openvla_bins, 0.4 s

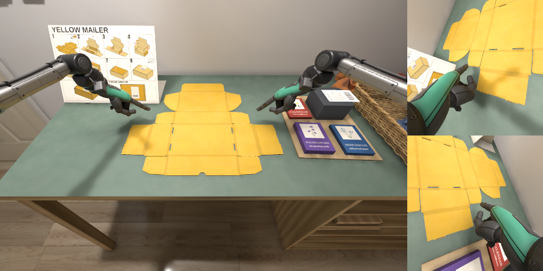R 277 -62 637, 17 79 59, -68 -34 65, 0, tips 30 83 87, 26 137 105, 6 33 71, -8 25 75, -17 30 90. L -287 -57 646, -18 79 59, -68 33 -65, 0, tips 30 -83 87, 27 -144 96, 5 -40 64, -9 -34 62, -15 -29 81. Base. Head 0 41. Camera 1317, 0 -68 -73

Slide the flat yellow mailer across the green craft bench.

127 151 155 128 128 128 0 128 128 128 129 130 126 128 130 126 128 130 124 129 128 126 125 149 149 128 128 128 0 128 128 128 128 128 128 128 128 128 127 125 125 127 128 125 128 128 128 128 128
